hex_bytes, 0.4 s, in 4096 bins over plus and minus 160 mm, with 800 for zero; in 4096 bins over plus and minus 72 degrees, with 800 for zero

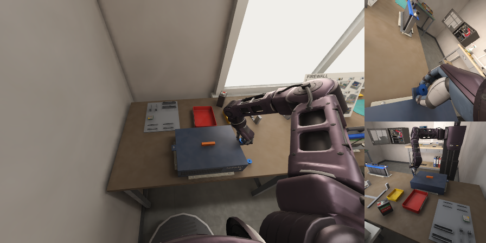R 309 548 361, 0 100 0, 83 0 -56, 22, tips 12 20 104, 20 54 105, 6 55 105, -9 34 55, -18 33 50. Base. Head -12 48. Camera 651, 0 74 67, 100 0 0

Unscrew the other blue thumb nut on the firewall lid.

8038107FD8007FF3EDF2A80E8717E17F77DB7F07FF7BC7F08008067DE8078007EA800800800800800
